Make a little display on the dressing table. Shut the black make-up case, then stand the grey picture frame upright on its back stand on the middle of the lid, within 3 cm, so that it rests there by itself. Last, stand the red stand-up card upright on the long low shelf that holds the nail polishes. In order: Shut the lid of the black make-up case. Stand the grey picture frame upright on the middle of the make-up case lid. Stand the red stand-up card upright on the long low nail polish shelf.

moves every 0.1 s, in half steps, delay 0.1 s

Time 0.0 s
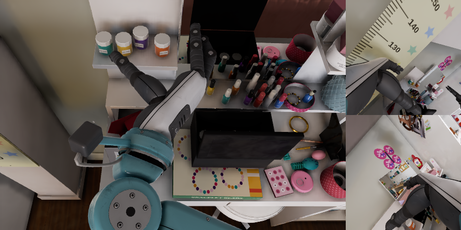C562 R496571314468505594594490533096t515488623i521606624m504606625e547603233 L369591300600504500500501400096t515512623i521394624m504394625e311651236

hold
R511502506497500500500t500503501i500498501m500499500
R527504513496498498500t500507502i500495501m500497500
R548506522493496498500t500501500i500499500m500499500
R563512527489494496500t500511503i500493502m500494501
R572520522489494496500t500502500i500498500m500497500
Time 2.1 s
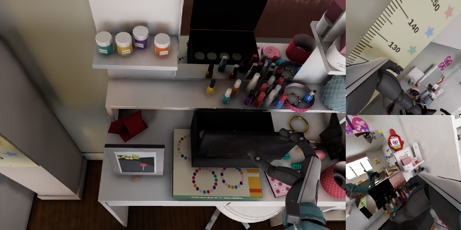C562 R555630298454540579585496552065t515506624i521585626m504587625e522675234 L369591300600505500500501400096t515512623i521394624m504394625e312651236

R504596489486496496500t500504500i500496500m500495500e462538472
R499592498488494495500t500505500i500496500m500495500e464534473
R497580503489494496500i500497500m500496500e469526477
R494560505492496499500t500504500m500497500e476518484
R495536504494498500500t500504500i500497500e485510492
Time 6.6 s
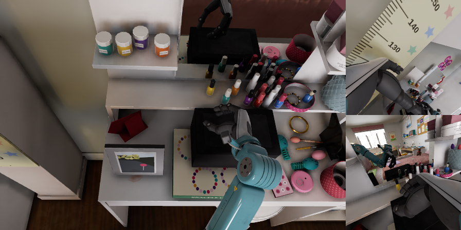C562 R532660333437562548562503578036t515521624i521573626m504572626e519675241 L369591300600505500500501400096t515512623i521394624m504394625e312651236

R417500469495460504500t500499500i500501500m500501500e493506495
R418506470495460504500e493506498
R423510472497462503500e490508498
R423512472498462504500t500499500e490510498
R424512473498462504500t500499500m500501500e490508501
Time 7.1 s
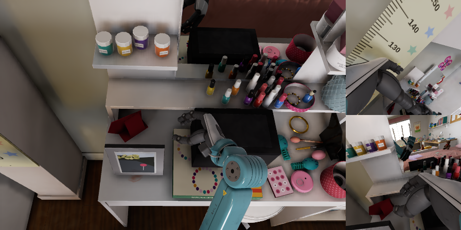C562 R507661323422560518528506596038t515520624i521574626m504573626e517678239 L369591300600505500500501400096t515512623i521394624m504394625e312651236

R427514474497464503500e487508503
R434512475497468503500
R447508482497474503500
R463506487500482503500
R481504493
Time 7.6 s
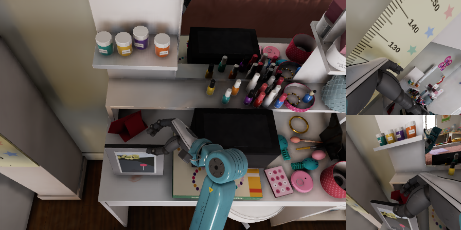C562 R491664317419559496501508600039t515520624i521574626m504574626e514679240 L369591300600505500500501400096t515512623i521394624m504394625e311651236

R495502497498498501500
hold
hold
R493510501i500498500m500499500
R485522497t500505499i500495499m500498499
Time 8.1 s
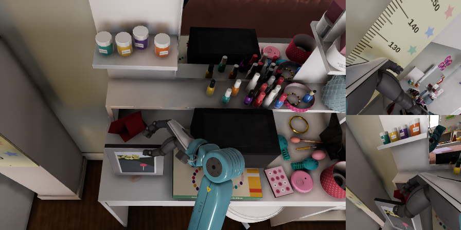C562 R490665316419558495500509600039t515520624i521573626m504574626e514680240 L369591300600505500500501400096t515512623i521394624m504394625e311651236

R479528497t500502500i500497500m500497500
R479528497t500502500i500498500m500499500
R479526497t500507499i500495499m500497499e480516489
R480522499t500503500i500496500m500495500e479514491
R480520499t500503500
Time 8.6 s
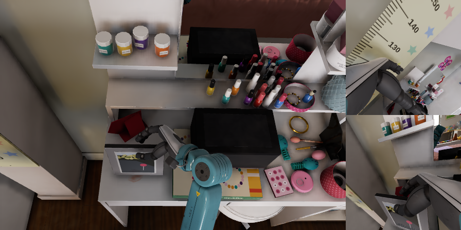C562 R484672316419558495501509600027t515526624i521567625m504570625e509684237 L369591300600505500500501400096t515512623i521394624m504394625e312651236

R483516499t500502501m500496501
R490510498t500504499i500497499m500500499
Rt500500501i500499500m500499500
Rt500500501
Rt500500501i500499500m500498500
Rt500505500i500495500m500495500
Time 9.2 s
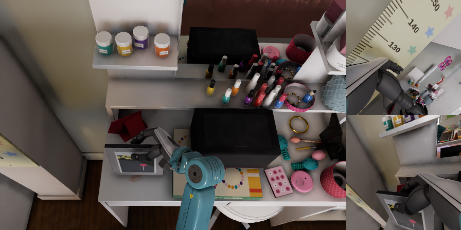C562 R482674315419558495501509600023t515528625i521565625m504566625e508685235 L369591300600505500500501400096t515512623i521394624m504394625e312651236

Rt500506500m500495500
Rt500506500i500495500m500495500
Rt500506500i500495500m500495500
Rt500506500i500495500m500495500
Rt500504500i500499500m500495500
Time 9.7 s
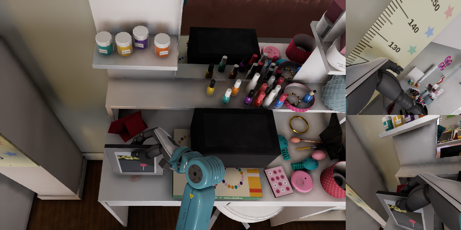C562 R482674315419558495501509600009t515535625i521558626m504559626e508685235 L369591300600505500500501400096t515512623i521394624m504394625e312651236

Rt500505498i500497499m500499499
Rt501512495i500493497m500497498
Rt502519493i499488496m500495497
R500498500t502521492i499487495m500493497
R500488500
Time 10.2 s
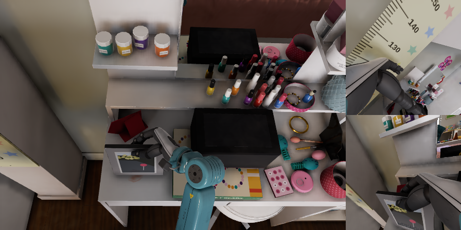C562 R482674315419558495501509600006t515537624i521557625m504558625e508685235 L369591300600505500500501400096t515512623i521394624m504394625e312651236

R500476500t502519493
R500462500
R500454500
R500458500e507488523
R500468500
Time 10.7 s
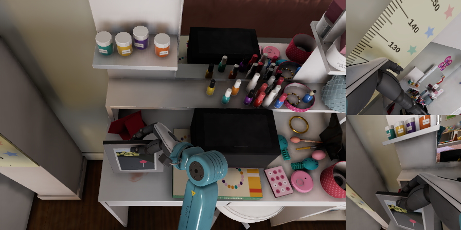C562 R482665315419558495501509600006t515537624i521557625m504558625e510682240 L369591300600505500500501400096t515512623i521394624m504394625e311651236

R500484500
hold
hold
R504480502
R507458502500502500500
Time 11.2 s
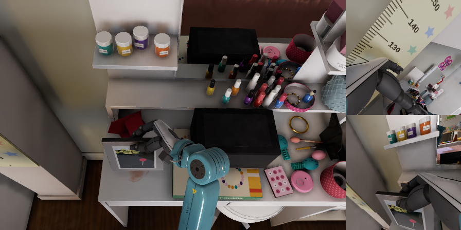C562 R482661316419558495501509600006t515537624i521557625m504558625e511681241 L369591300600505500500501400096t515512623i521394624m504394625e311651236

R511432501500504500500e534466524
R514412501500506500500e550450528
R520400501500506500500
R525398505500506500500e553430531
R536402505500508500500e558422521
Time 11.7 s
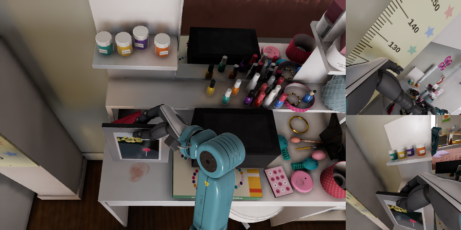C562 R487638316419559499505509599006t515537624i521557625m504558625e523667249 L369591300600504500500501400096t515512623i521394624m504394625e312651236

R551410506500510500500
R569426512500512500500
R583442516500514500500
R594464517501514502500
R601482518501514502500
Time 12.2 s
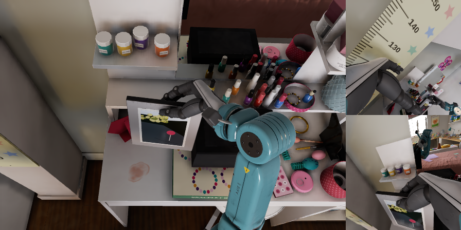C562 R506620320419558508516509598006t515537624i521557625m504558625e534650251 L369591300600504500500501400096t515512623i521394624m504394625e312651236

R604496519500514500500e516474494
R604504519499514498500e515474495
R602506517500514497500
R604506519502514499500
R604506519500514500500
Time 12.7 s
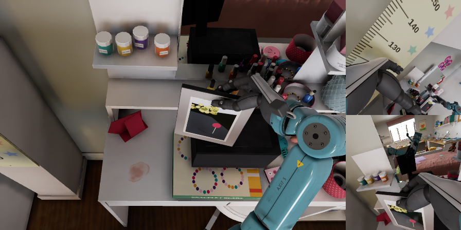C562 R534621325421558518529509595006t515537624i521557625m504558625e539642249 L369591300600505500500501400096t515512623i521394624m504394625e311651236

R599510520499512498500
R581520514500510497500
R560530511502510499500
R532534507
R510532502
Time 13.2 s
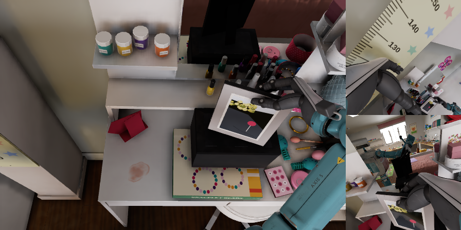C562 R554627328422558525536509593006t515537624i521557625m504558625e542635247 L369591300600505500500501400096t515512623i521394624m504394625e311651236

R498524501
R498516501
R500508500
hold
hold
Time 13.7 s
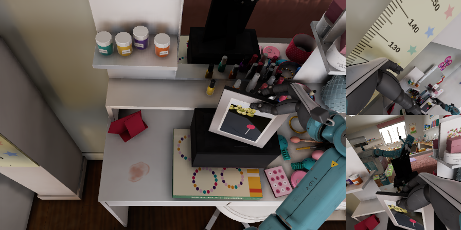C562 R554631328423558525537509593007t515536624i521557626m504558625e541638247 L369591300600505500500501400096t515512623i521394624m504394625e311651236

Rt502510497i500493498m500496498
R500500500t501500500i500499500m500499500
Rt500499500i500501500m500501500
Rt500499500i500502500m500502500
Rt500499500i500502500m500503500
Rm500502500
hold
Rm500499500
Rt500497500i500503500m500502500
R500500503
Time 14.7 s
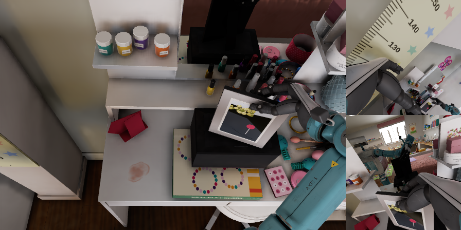C562 R554631328423558525537509593013t515533625i521560626m504561626e541637247 L369591300600505500500501400096t515512623i521394624m504394625e311651236

Rt500496500i500504500m500503500
R501500504t500496500i500503500m500503500
Rt500496500i500503500m501503500
R503500503t500496500i500504500m501504500
Rm500503500
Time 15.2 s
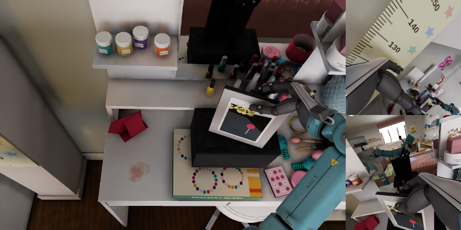C562 R554631329423558525537509593024t515527625i521566626m504566626e541636247 L369591300600505500500501400096t515512623i521394624m504394625e311651236

Rt501497500i500503500m500503500
hold
hold
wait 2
R500490500t500499500i500501500m500501500e498494507
R500470500
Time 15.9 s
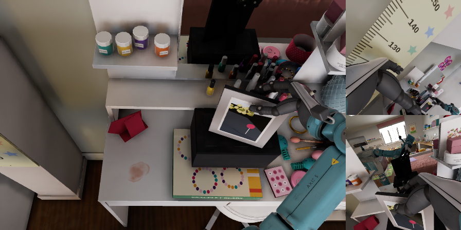C562 R554630329423558525537509593030t515524625i521569626m504569626e541636248 L369591300600505500500501400096t515512623i521394624m504394625e312651236

R499450498t500498500i500502500m500502500
R497436497
R483438493500498494500
R458452489503494485500
R432474485503492476500
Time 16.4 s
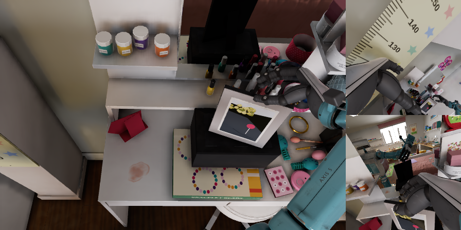C562 R550616328426563524535506593033t515523625i521571626m504571626e543628247 L369591300600505500500501400096t515512623i521394624m504394625e312651236

R415492481504490470500e491544502
R411502479505488466500e490544506
R411506479505486466500e491534502
R409510481504486468500e494520502
R412512484504486468500e496514501
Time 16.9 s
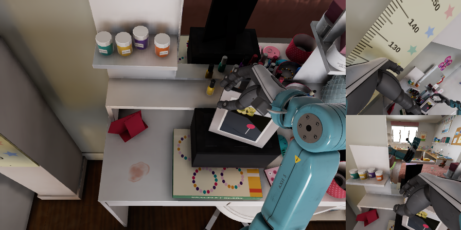C562 R527617323446582519525494597033t515523625i521571626m504571626e541637248 L369591300600505500500501400096t515512623i521394624m504394625e312651236

R414518487504486465500e497508500
R417522490504486465500
R420524490504486468500
R421526492504486468500
R422530496504486468500
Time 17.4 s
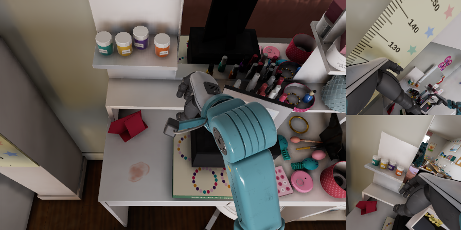C562 R505623320473595517510485598033t515523625i521571626m504571626e542636247 L369591300600505500500501400096t515512623i521394624m504394625e312651236

R425534499505486466500e507468502
R429538501505488466500e499472514
R432542504505488469500e483492533
R433546505505486469500e467520550
R434552507504486468500
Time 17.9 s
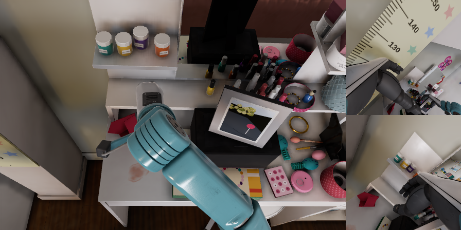C562 R487634321502598520492481598033t515523625i521571626m504571626e539632254 L369591300600505500500501400096t515512623i521394624m504394625e312651236

R437554510504488465500
R438558511504488465500
R440562513505486466500e454518542
R444566514505486466500e464506534
R446568517505488466500e464502534
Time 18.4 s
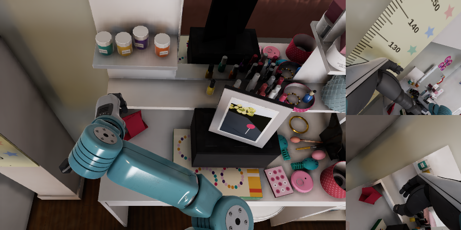C562 R472650325531592525474482595033t515523625i521571626m504571626e527639267 L369591300600505500500501400096t515512623i521394624m504394625e311651236

R450574519504488468500e465494533
R453580522504486468500e462492533
R454584524502486466500e458494534
R456586525504486465500m500499500e449494536
R459588525505486466500e445494534
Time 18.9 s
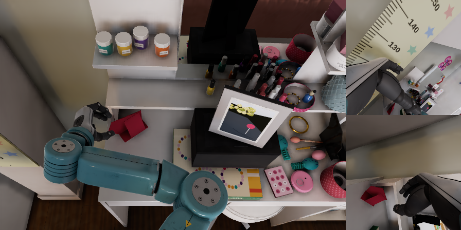C562 R460671331555577533459490591033t515523625i521571626m504571626e515637277 L369591300600505500500501400096t515512623i521394624m504394625e311651236

R461586526504488468500e439486537
R464582526504488470500e432474538
R471566522503490476500e437474531
R482548516501492483500e452486521
R491530508501496489500e472492511
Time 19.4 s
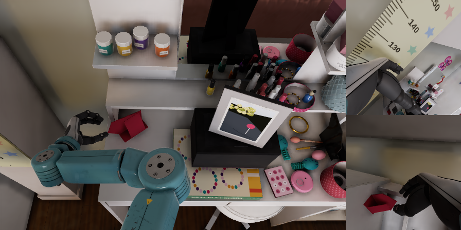C562 R452689338569560541449499586033t515523625i521571626m504570626e499633286 L369591300600505500500501400096t515512623i521394624m504394625e311651236

R497514503
hold
hold
hold
R508514506t500502500i500498500m500499500
R516528512t500504500i500496500m500497500e503496500
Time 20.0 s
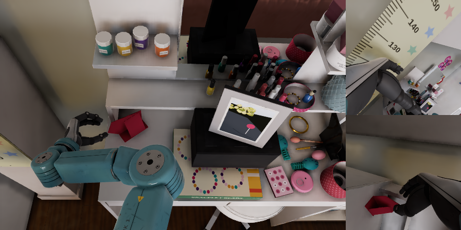C562 R452691339570558542449500586033t515523625i521571626m504570626e497633286 L369591300600505500500501400096t515512623i521394624m504394625e312651236

R523534517t500505499i500497499m500498499e501488502
R522532516t500508498i500494499m500497499e500488503
R519530513t500504500i500496500m500496500e498492501
R515524511t500502500i500498500m500499500e498496501
R509512508t500505499i500497499m500498499e500496500
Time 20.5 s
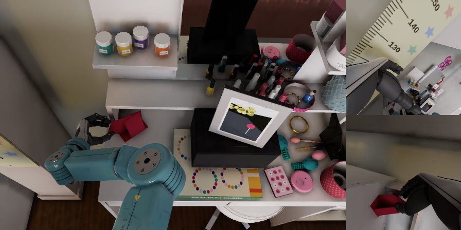C562 R458699343570558542449500586020t515530624i521564625m504566625e496631287 L369591300600505500500501400096t515512623i521394624m504394625e311651236

Rt500499500i500499500m500499500
Rt500502500i500497500
Rt500498501i500500501
Rt500502500i500496500m500496500
Rt500503500i500496500m500495500
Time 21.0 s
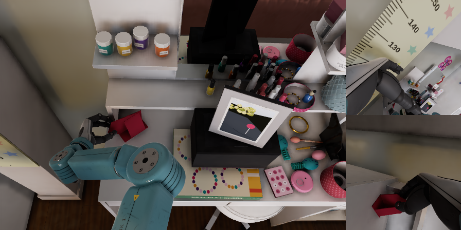C562 R458700343570559542449500586017t515531624i521562625m504564625e496631287 L369591300600505500500501400096t515512623i521394624m504394625e312651236

Rt500504500i500495500m500495500
Ri500495500m500495500
Rt500503500i500495500m500495500
Rt500503500i500495500m500495500
Rt500503500i500495500m500495500
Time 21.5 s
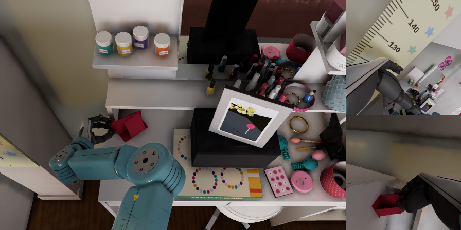C562 R458700343570559542449500586005t516536624i521555626m504556625e496631287 L369591300600505500500501400096t515512623i521394624m504394625e312651236

Rt500503500m500495500
Rt500504500
Rt500503499i500497499m500500499
Rt500506498i499495498m500500499
R499500498t501510496i499492497m500498498
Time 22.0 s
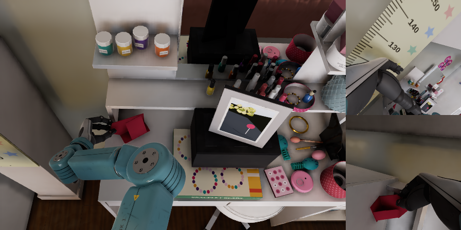C562 R458700343570559542449500586000t516538624i521551626m504553625e496631287 L369591300600505500500501400096t515512623i521394624m504394625e312651236

R499492493i499494497
R500482482i500493497m500496498
R501484462
R500488445
R500482445
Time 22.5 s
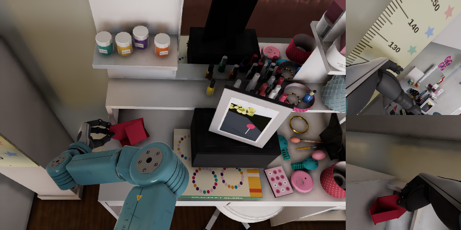C562 R458698337569559542449500586000t515539624i522551625m504553625e498629286 L369591300600505500500501400096t515512623i521394624m504394625e312651236

R501472452500500500500
R501466467
R500468484
R500480497
hold
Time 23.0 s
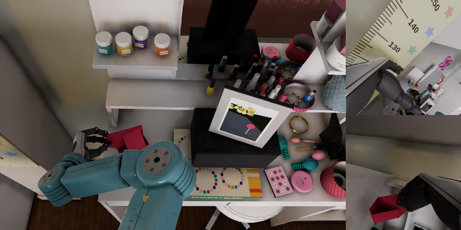C562 R458690328569559542448500586000t516539624i522551625m504553625e502626285 L369591300600504500500501400096t515512623i521394624m504394625e312651236

R500500500
hold
R500498500
R503482500500504500500
R506464500503508500500
R508438501506514500500
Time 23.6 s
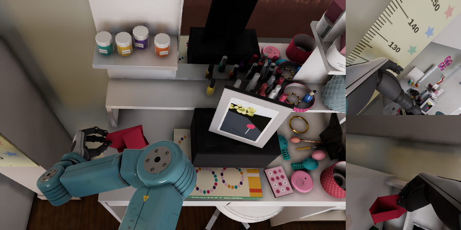C562 R459687328570559540450500587000t516539624i522551625m504553625e502624285 L369591300600505500500501400096t515512623i521394624m504394625e312651236

R510418502507518502500e494444502
R512404505507522502500e489422502
R514402509508524501500e486424499
R513416531507522499500
R513438555506518500500
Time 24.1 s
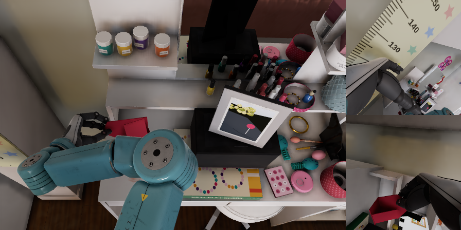C562 R462667329575557532465494593000t516539624i522551625m504553625e501610285 L369591300600504500500501400096t515512623i521394624m504394625e312651236

R511468570504512502500
R507490576503508500500
R507502578503506500500
R507506578
R506506577503502500500
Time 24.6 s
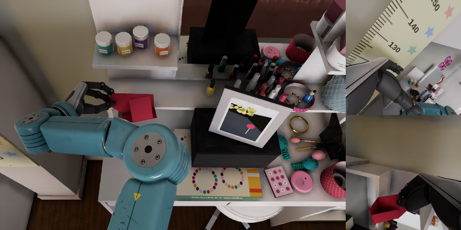C562 R465658349578557525477490597000t516539624i522551625m504553625e496608287 L369591300600505500500501400096t515512623i521394624m504394625e311651236

R506506574503502500500
R504512560502502499500
R503516540
R501520520
R501516507
